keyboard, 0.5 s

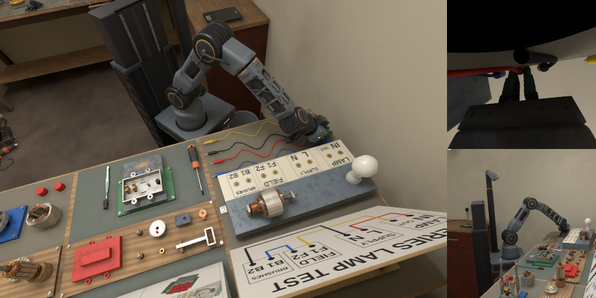R 331 620 493, 77 61 20, -25 -1 97, 11. Base. Camera 643, -6 82 57, 100 8 0

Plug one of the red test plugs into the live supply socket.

> a5 r33 w2 k3 q2 x11
